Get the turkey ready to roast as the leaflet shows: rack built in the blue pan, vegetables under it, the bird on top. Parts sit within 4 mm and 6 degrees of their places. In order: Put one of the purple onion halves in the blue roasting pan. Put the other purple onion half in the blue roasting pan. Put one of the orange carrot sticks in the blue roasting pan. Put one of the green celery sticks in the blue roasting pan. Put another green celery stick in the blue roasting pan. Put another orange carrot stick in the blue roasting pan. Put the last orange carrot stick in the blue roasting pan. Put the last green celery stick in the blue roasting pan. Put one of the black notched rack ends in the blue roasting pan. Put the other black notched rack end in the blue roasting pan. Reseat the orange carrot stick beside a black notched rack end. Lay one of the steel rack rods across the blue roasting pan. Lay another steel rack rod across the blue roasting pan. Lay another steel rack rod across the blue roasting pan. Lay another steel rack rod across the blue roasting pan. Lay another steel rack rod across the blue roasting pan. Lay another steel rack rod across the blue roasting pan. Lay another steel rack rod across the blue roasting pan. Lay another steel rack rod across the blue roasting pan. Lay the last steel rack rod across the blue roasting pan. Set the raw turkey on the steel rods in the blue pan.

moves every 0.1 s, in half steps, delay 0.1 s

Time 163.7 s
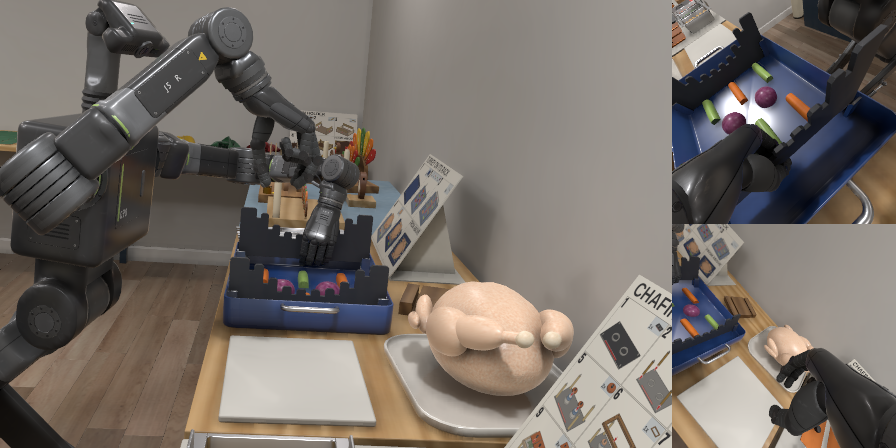C512 R481542520500600501594500535032t515523624i524570625m507570625r490541566l478539559e412541469 L489611669483592535516468593000t516448621i520441626m505454621r488454619l473447609e444567720

L496458498
L498468497
L497478499
hold
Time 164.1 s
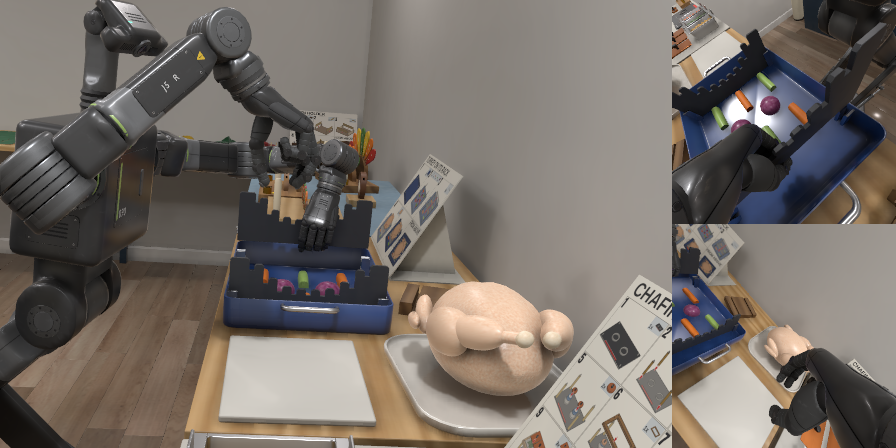C512 R480542520500600501594500535032t515523624i524570625m507570625r490541566l478539559e412541469 L488603668483592535516468593000t516447620i520441626m504454621r488454619l473447609e444563720

L497492499t503478487i499524489
hold
hold
hold
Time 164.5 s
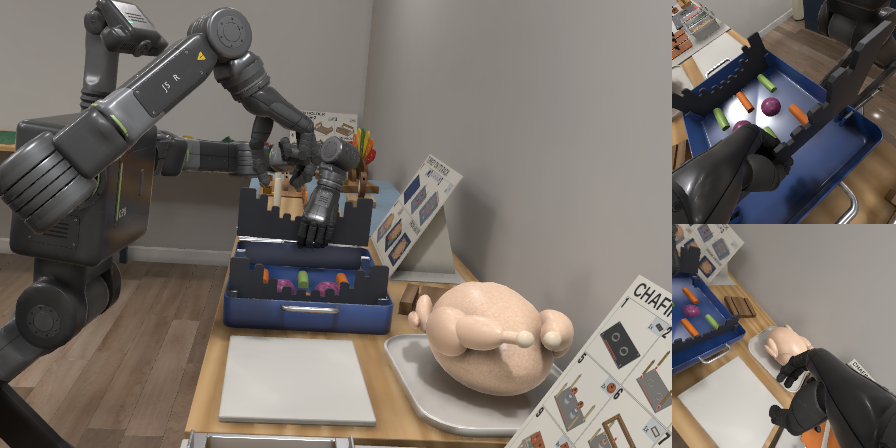C512 R480542520500600501594500535032t515523624i524570625m507570625r490541566l478539559e412541469 L488602668483592535516468593000t516447621i523442626m504454621r488454619l473446609e444563720

L500500500i496523489l501502499
L501504502
L502508503499500498500l502502499
L503512505498500497500l502501500
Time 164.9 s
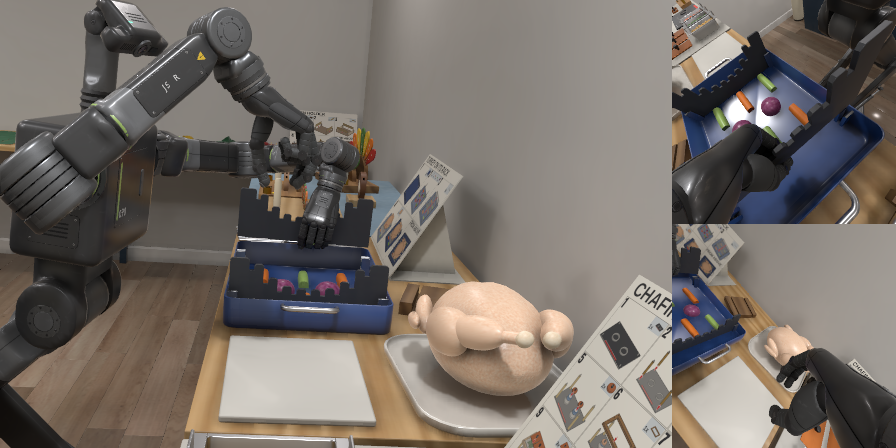C512 R481542520500600501594500535032t515523624i524570625m507570625r490541566l478539559e412541469 L488603668483592535516468593000t516447620i521442626m504454621r488454619l473447609e445563720

L502514503l502500500
L499514503m500503499
L498510501
L500504500
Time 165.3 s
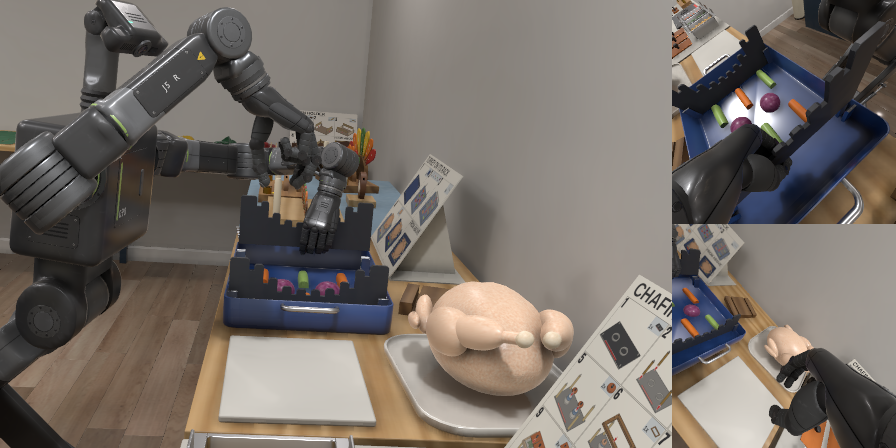C512 R481542520500600501594500535032t515523624i524570625m507570625r490541566l478539559e412541469 L489606669484593534516468593000t515447620i520442626m504454621r488454619l474446609e444564720

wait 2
L497496499t504479488l500500499
Lm501503498
hold
Ll500499500
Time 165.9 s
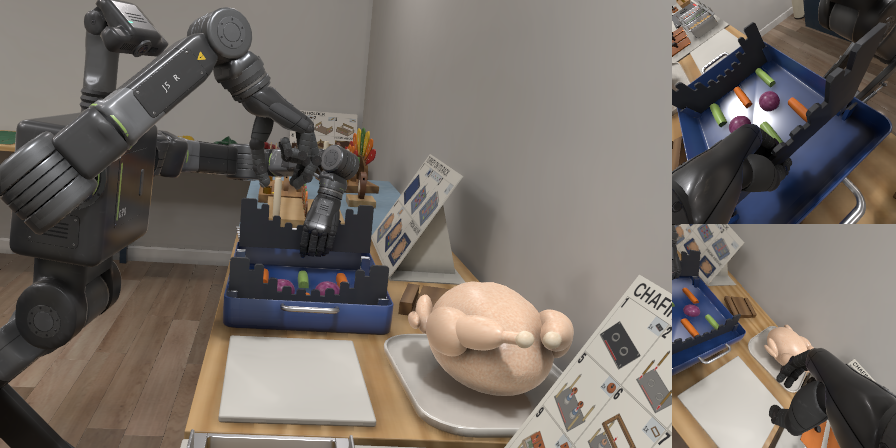C512 R481542520500600501594500535032t515523624i524570625m507570625r490541566l478539559e412541469 L489607669484593534516468593000t515447620i520442626m504455621r488454619l474446608e444565720

L497498499497502499500i500525489m501502499
L496502500
L496506500
L497508502l501500500
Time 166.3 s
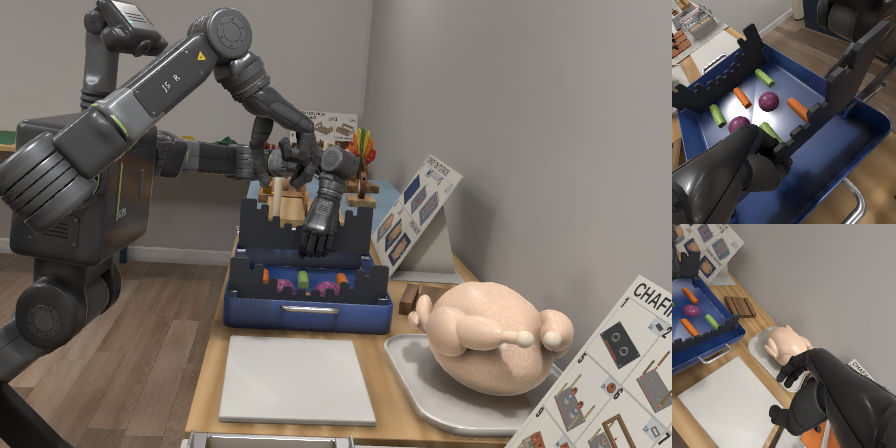C512 R481542520500600501594500535032t515523624i524570625m507570625r490541566l478539559e412541469 L489608669485593533516469594000t516447621i521441626m505454621r488454619l474445608e443565721

L498510501t502479488i499526488l499499501
L497510499
L499510498
L499508498l500501500
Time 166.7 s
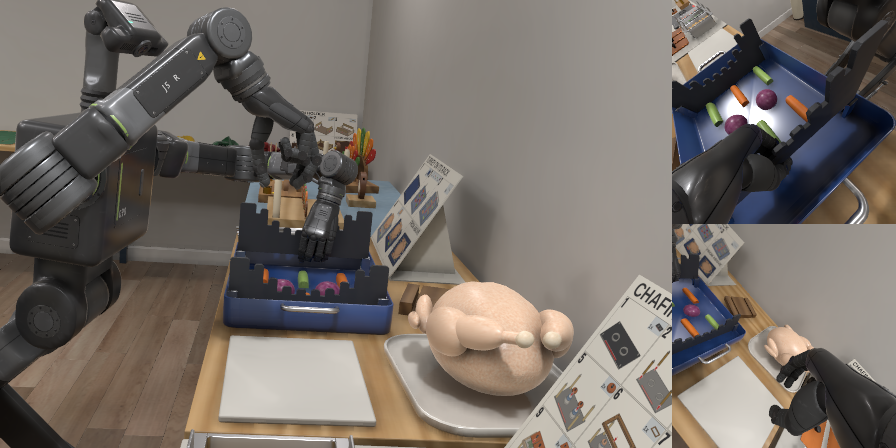C512 R481542520500600501594500535032t515523624i524570625m507570625r490541566l478539559e412541469 L489611669484593533517469594000t516447621i521441626m505454621r488454619l472444609e443566721

L498504501
L498500501
Ll500501500
hold
L497496499l500501500
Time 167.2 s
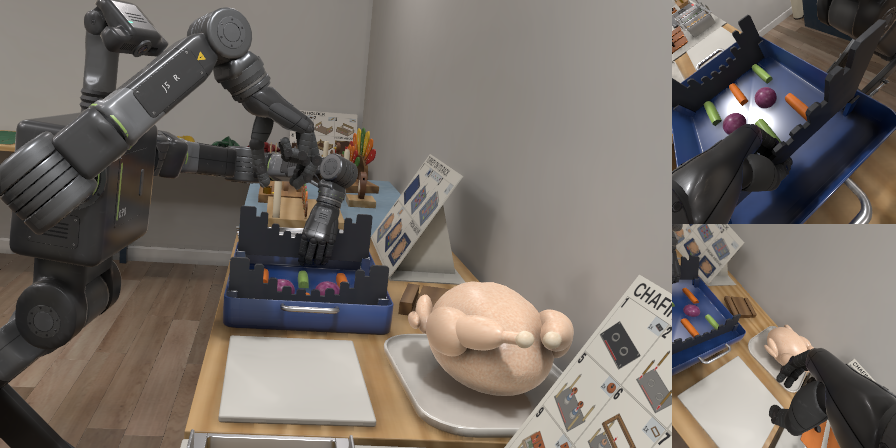C512 R481542520500600501594500535032t515523624i524570625m507570625r490541566l478539559e412541469 L489612669485593533517469594000t516447621i521441626m505454621r488454619l472446609e443567721

Ll501501500
hold
L497498499l500501500
L497500499t502480488
L497504499l500501499
L498506501l501502499
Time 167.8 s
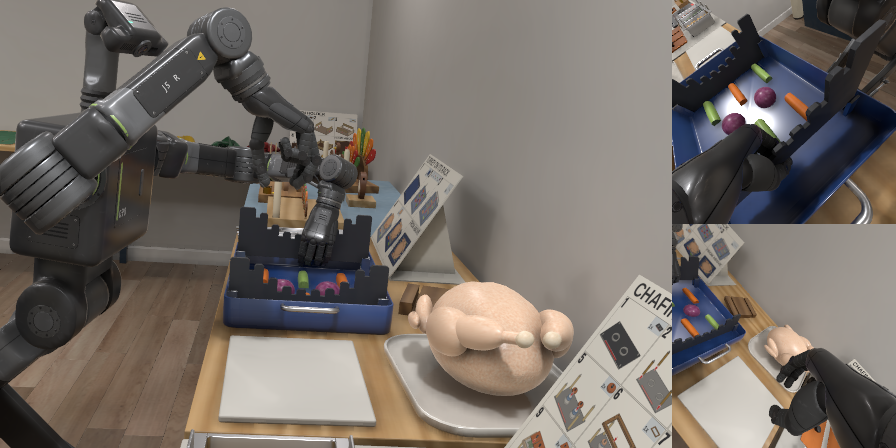C512 R481542520500600501594500535032t515523624i524570625m507570625r490541566l478539559e412541469 L489613669485593534517469594000t516447621i521441626m505454621r488454619l472447609e443567721

L500508500i499527487
L499508498l502500500
L497506499l502500500
hold
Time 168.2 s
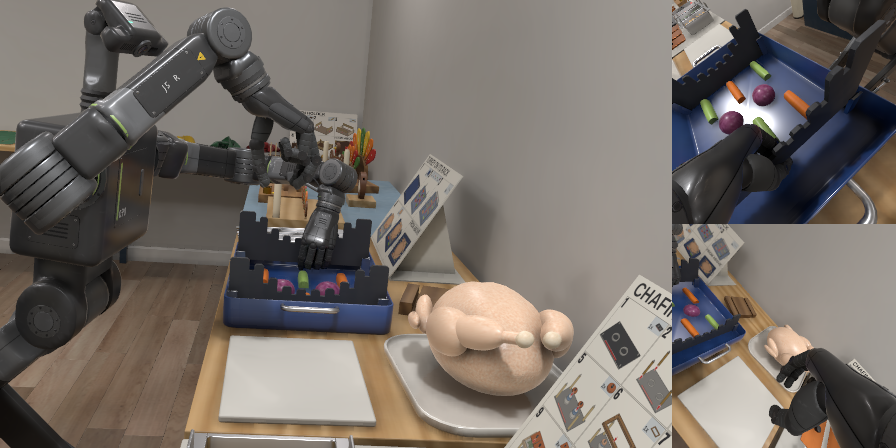C512 R481542520500600501594500535032t515523624i524570625m507570625r490541566l478539559e412541469 L489616669484593534517469594000t517447621i521441626m505454621r488454619l473447609e443568721

L498498501
Lt501480489
hold
Ll501500500
hold
L498498501496500500500t500490495i499514495m500501499
L498498501486500499500t500500499i500501500m500501500l500501500
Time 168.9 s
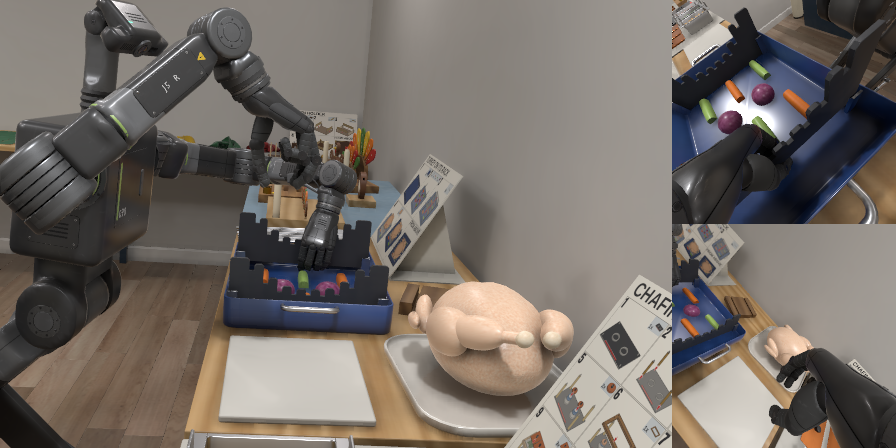C512 R481542520500600501594500535032t515523624i524570625m507570625r490541566l478539559e412541469 L489616669485593533517469594000t516447621i521441626m505454621r488454619l474446609e442568721

L498498501476500498500t500501500i500499500m500499500r500499500l500499500
L498496501470500497500t500502500i500499499m500498500r500498500l500498500
L497496502467500496500t499502500i500499499m500497500r500497500l500498500
L498496501467498496500t499503500i500498499m500496500r500496500l500497500
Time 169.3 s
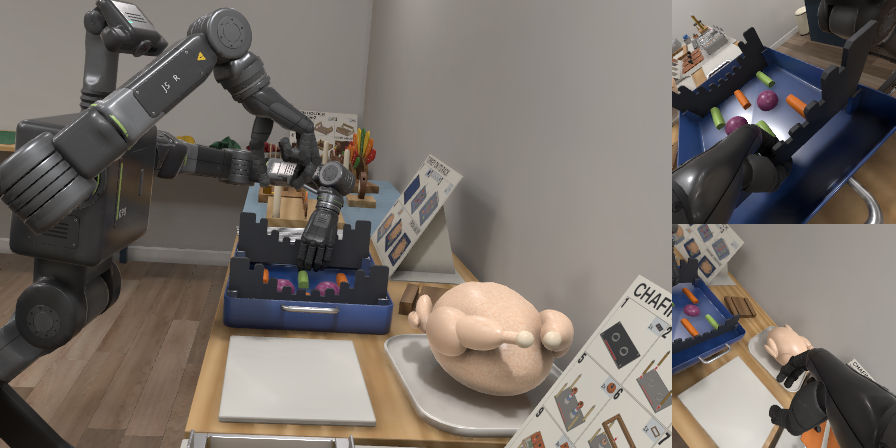C512 R480542520500600501594500535032t515523624i524570625m507570625r490541566l478539559e412541469 L489616668486597518517485597000t517450621i521439626m505453621r488453619l474445609e439569723

L500498500471498499500t498512502i500497500m500489503r500493500l500493500
L502498499477498500500t498516503i500499500m500486504r500490501
L502498499483498503500t497518503i500502500m499486504r499490502l500494500
L501498497t499509502m499491502r500493502
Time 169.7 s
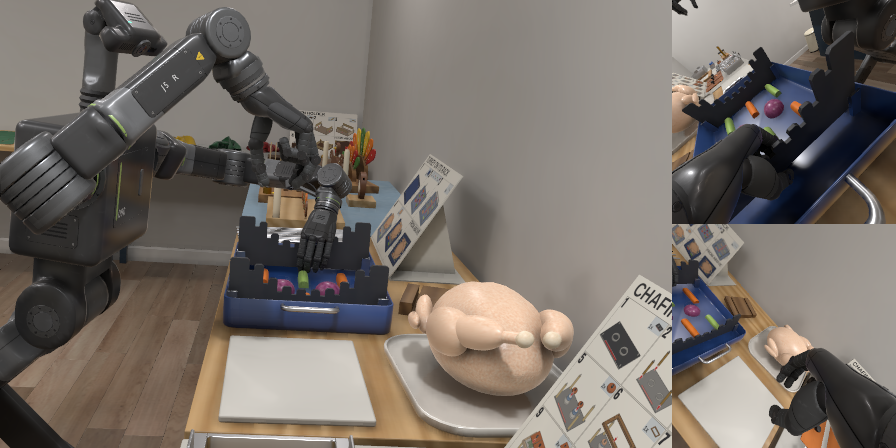C512 R480542520500600501594500535032t515523624i524570625m507570625r490541566l478539559e412541469 L489616667488599501517501599009t515463624i521436626m505440625r488444620l473439609e435570725

L500500496t500502500m499498500r500496501l499499500
Lm500502500
Lm500504500
L498498501m500503500
